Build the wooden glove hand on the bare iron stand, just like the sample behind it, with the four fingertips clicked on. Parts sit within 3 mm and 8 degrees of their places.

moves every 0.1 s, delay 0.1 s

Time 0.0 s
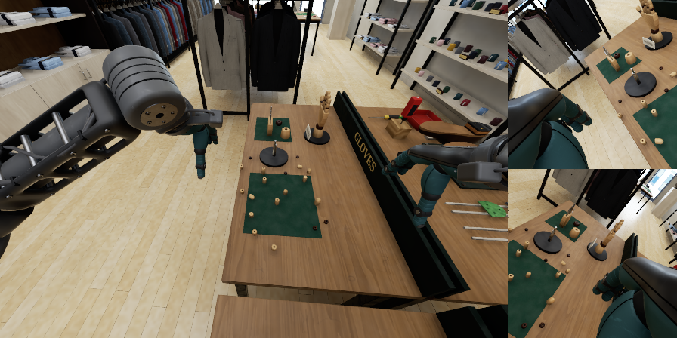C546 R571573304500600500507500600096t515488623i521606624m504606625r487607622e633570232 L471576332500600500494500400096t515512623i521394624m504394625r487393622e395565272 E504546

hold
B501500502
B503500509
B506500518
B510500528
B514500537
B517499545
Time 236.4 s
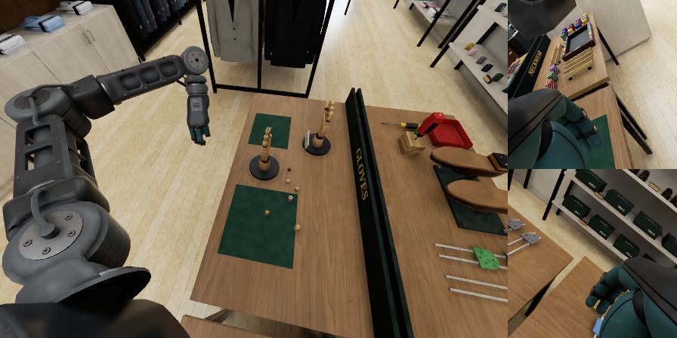C556 R622599179500600501600500493056t515511624i524582625m506582625r490541566e558552098 L456619364500600501493499600028t515475624i524432625m506432625r490460566e393569331 E553556

L497488516500494500500
L494480529500489500500
L490475538500485500500
L486474542500482500500
L482478541500480500500
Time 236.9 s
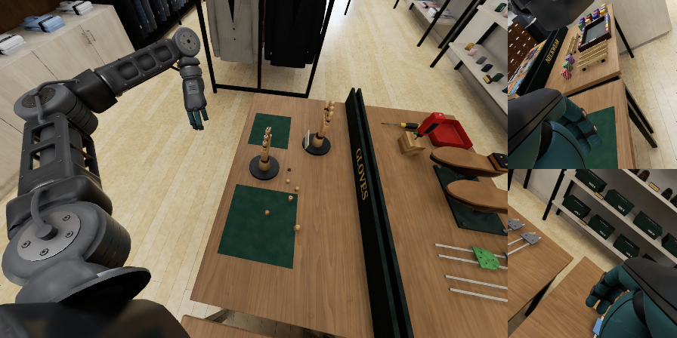C556 R622599179500600500600500493056t515511624i524582625m506582625r490541566e558552098 L453611376500600500476500597028t515475624i524432625m506432625r490460566e396569333 E553556

L479485535500481500500
L478490529500483500500
L478494526501485501500e505498503
L474499524501483501500e502498501
L470504523500481500500e499499499
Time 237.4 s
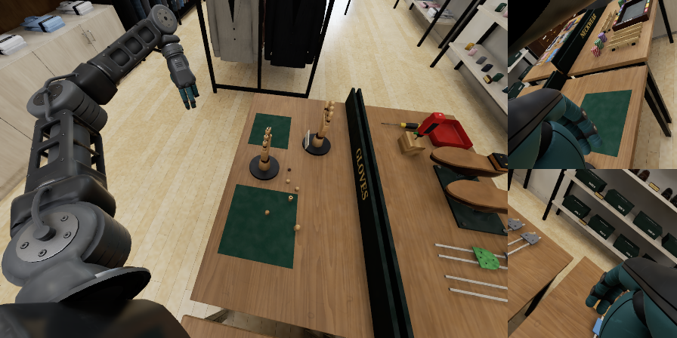C556 R622599179500600500600500493056t515511624i524582625m506582625r490541566e558552098 L442604393500600500447500585028t515475624i524432625m506432625r490460566e400569335 E553556

L466511519500480500500e493500496
L466515516501480500500e490502494
L467520511501480500500e484502490
L468523507500480500500e482503489
Re500495500 L469526504500480500500e480511487
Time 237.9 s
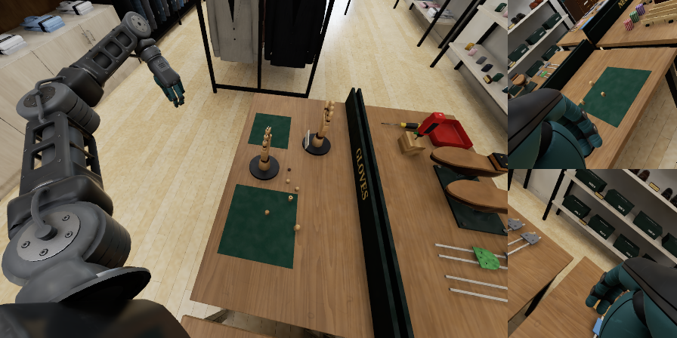C556 R622599179500600500600500493056t515511624i524582625m506582625r490541566e558552098 L425611401500600500421500561028t515475624i524432625m506432625r490460566e397569333 E553556

L471529502500480500500e480515484
L471536501500477500500
L467547498499474500500
L470544494500476500500
L476537495501480500500
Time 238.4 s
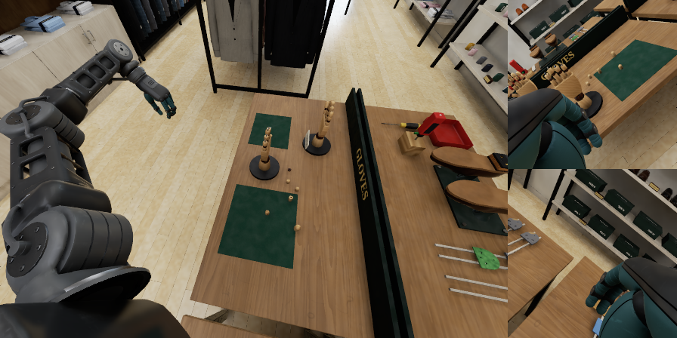C556 R622599179500600500600500493056t515511624i524582625m506582625r490541566e557551098 L411627401500600499404500530028t515475624i524432625m506432625r490460566e387575326 E553556

L477541496500480500500
L478544495500480500500e485515482
L482546495500481500500e488515483
L487545495501483500500
L492538497501487500500
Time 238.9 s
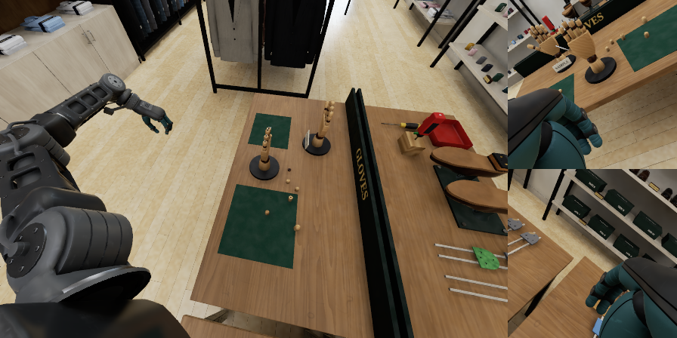C556 R622599179500600500600500493056t515511624i524582625m506582625r490541566e557551098 L400649398500600499400500495028t515475624i524432625m506432625r490460566e378581316 E553556

L495529498501491500500
L498515500
L500505500500499500500
hold
hold
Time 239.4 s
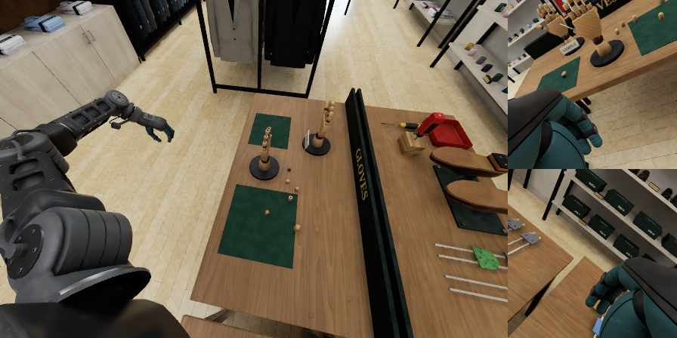C556 R622600179500600500600500493056t515511624i524582625m506582625r490541566e557551098 L399660397500600500401500484028t515475624i524432625m506432625r490460566e377584313 E553556

L510497494500501500500
L521495486500503500500
L534493478500505500500
L543492473500507500500
L549491470500509500500
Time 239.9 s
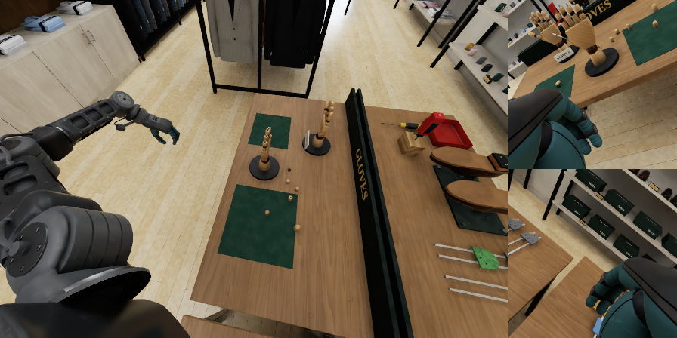C556 R622600179500600500600500493056t515511624i524582625m506582625r490541566e557551098 L409657391499600500401499489028t515475624i524432625m506432625r490460566e374584309 E553556

L551492468500510500500
L551493468500510499500
L551495468499510499500
L551496468499511499500
L552497468500512500500e504500507
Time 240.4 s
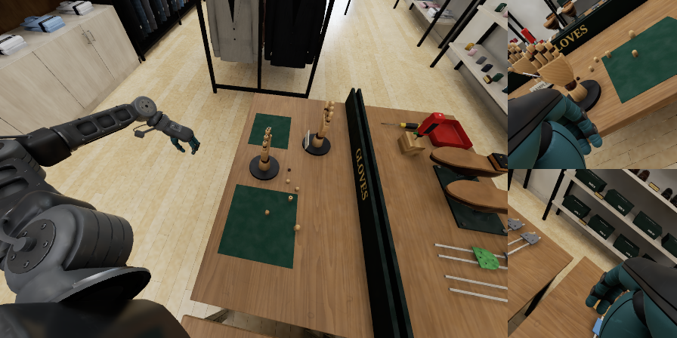C556 R622600179500600500600500493056t515511624i524582625m506582625r490541566e557551098 L434654375499600500400499507028t515475624i524432625m506432625r490460566e370581305 E553556

L552499468500513500500
L552500468500513500500
L551501468500512499500
L551503468499512499500
L551505468499512500500
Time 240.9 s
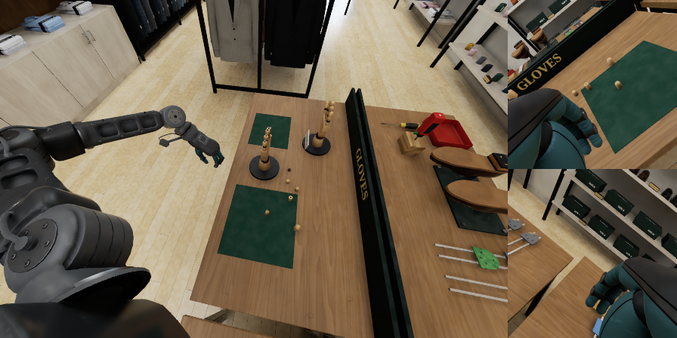C556 R622599179500600500600500493056t515511624i524582625m506582625r490541566e557551098 L461653359500600500404500528028t515475624i524432625m506432625r490460566e374579312 E553556

L552506468500513500500
L551507468500512500500
L551509468500512499500
L551512469500511499500
L550514468500511499500
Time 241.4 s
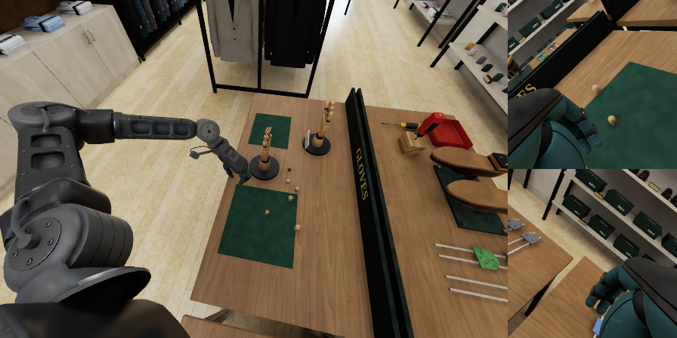C556 R622599179500600500600500493056t515511624i524582625m506582625r490541566e557551098 L487657342500600500412500548028t515475624i524432625m506432625r490460566e388575327 E553556

L549517469500510500500
L547521470500509500500
L543526474500508500500
L536529478500507499500
L523527485500505499500
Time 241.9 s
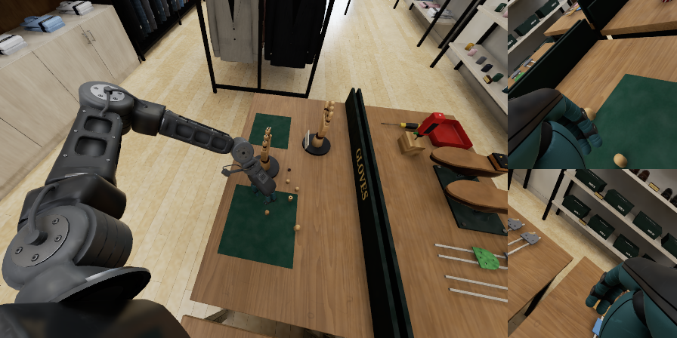C556 R622599179500600500600500493056t515511624i524582625m506582625r490541566e557551098 L510668328499600500422499562028t515475624i524432625m506432625r490460566e415573342 E553556

L512523492500503499500
L504517498
L501512500
L500506501
hold
